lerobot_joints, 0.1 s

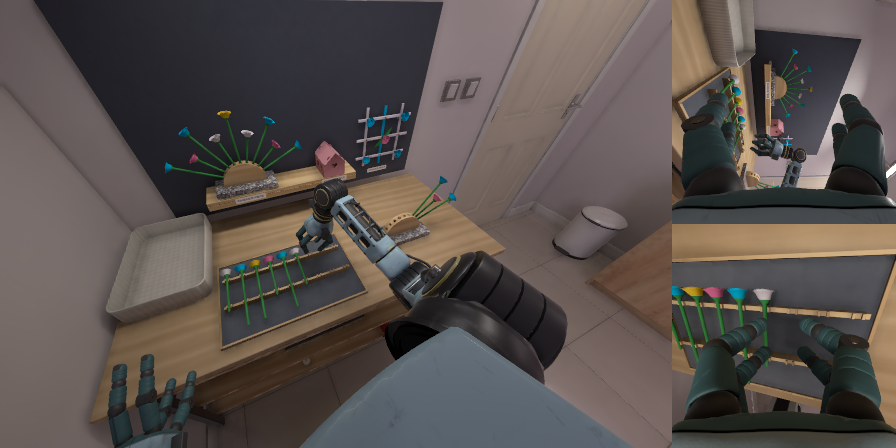R joints 14 29 7 98 39 -100 113, 496 -364 101, 25 17 -95, -36 -90 -26, 31, tips 18 -24 132, 19 24 132, -19 23 131, -19 -23 131. L joints -31 31 -29 132 -98 -14 -71, 397 70 197, 89 -46 6, -2 8 100, 112, tips 19 66 131, 19 -66 131, -19 -66 131, -19 66 131. Torso joints 747. Base. Head -47 43. Camera 108 -62 652, 50 -53 -69, -73 -68 0
{"right_j1.pos": 13.8, "right_j2.pos": 29.1, "right_j3.pos": 7.4, "right_j4.pos": 97.6, "right_j5.pos": 39.5, "right_j6.pos": -99.8, "right_j7.pos": 113.5, "right_grip.pos": 28, "right_thumb_x.pos": 18.3, "right_thumb_y.pos": -23.6, "right_thumb_z.pos": 131.5, "right_index_x.pos": 18.6, "right_index_y.pos": 23.9, "right_index_z.pos": 131.7, "right_middle_x.pos": -18.6, "right_middle_y.pos": 23.3, "right_middle_z.pos": 131.2, "right_ring_x.pos": -18.6, "right_ring_y.pos": -23.2, "right_ring_z.pos": 131.4, "left_j1.pos": -31.0, "left_j2.pos": 31.2, "left_j3.pos": -28.5, "left_j4.pos": 131.7, "left_j5.pos": -97.9, "left_j6.pos": -13.7, "left_j7.pos": -70.6, "left_grip.pos": 100, "left_thumb_x.pos": 18.6, "left_thumb_y.pos": 66.1, "left_thumb_z.pos": 131.0, "left_index_x.pos": 18.6, "left_index_y.pos": -66.1, "left_index_z.pos": 131.0, "left_middle_x.pos": -18.6, "left_middle_y.pos": -66.1, "left_middle_z.pos": 131.0, "left_ring_x.pos": -18.6, "left_ring_y.pos": 66.1, "left_ring_z.pos": 131.0, "t1.pos": 746.8, "forward.pos": 0.0, "left.pos": 0.0, "turn_left.pos": 0.0, "pan.pos": -47.1, "tilt.pos": 43.2}

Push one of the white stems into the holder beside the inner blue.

{"right_j1.pos": 20.6, "right_j2.pos": 26.1, "right_j3.pos": -1.8, "right_j4.pos": 90.0, "right_j5.pos": 37.0, "right_j6.pos": -103.8, "right_j7.pos": 118.5, "right_grip.pos": 28, "right_thumb_x.pos": 18.1, "right_thumb_y.pos": -24.2, "right_thumb_z.pos": 131.5, "right_index_x.pos": 18.6, "right_index_y.pos": 24.0, "right_index_z.pos": 131.6, "right_middle_x.pos": -18.6, "right_middle_y.pos": 23.4, "right_middle_z.pos": 131.2, "right_ring_x.pos": -18.6, "right_ring_y.pos": -23.5, "right_ring_z.pos": 131.5, "left_j1.pos": -30.9, "left_j2.pos": 31.4, "left_j3.pos": -28.7, "left_j4.pos": 131.7, "left_j5.pos": -98.2, "left_j6.pos": -13.9, "left_j7.pos": -70.2, "left_grip.pos": 100, "left_thumb_x.pos": 18.6, "left_thumb_y.pos": 66.1, "left_thumb_z.pos": 131.0, "left_index_x.pos": 18.6, "left_index_y.pos": -66.1, "left_index_z.pos": 131.0, "left_middle_x.pos": -18.6, "left_middle_y.pos": -66.1, "left_middle_z.pos": 131.0, "left_ring_x.pos": -18.6, "left_ring_y.pos": 66.1, "left_ring_z.pos": 131.0, "t1.pos": 747.2, "forward.pos": 0.0, "left.pos": -0.2, "turn_left.pos": 0.0, "pan.pos": -47.0, "tilt.pos": 43.2}
